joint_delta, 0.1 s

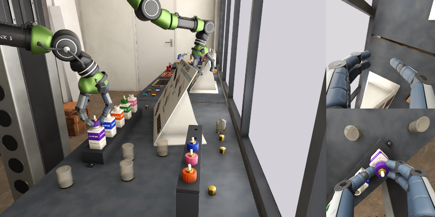R joints -34 -39 117 11 -44 159, 217 -115 129, -4 -7 -100, -65 -75 8, 19, tips 0 -18 145, 12 19 146, -12 18 146. L joints 37 35 49 -7 -103 -29, 553 558 180, 34 -1 -94, -93 -17 -34, 40, tips 0 29 146, 12 -28 147, -12 -28 147. Torso joints 819. Base. Camera 550 -711 377, -18 93 -32, 98 18 -2

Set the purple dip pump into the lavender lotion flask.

R539516500603413282503t500498500i500502500m500502500 L500500499500500500501t500500500i500500500m500500501 B500500500
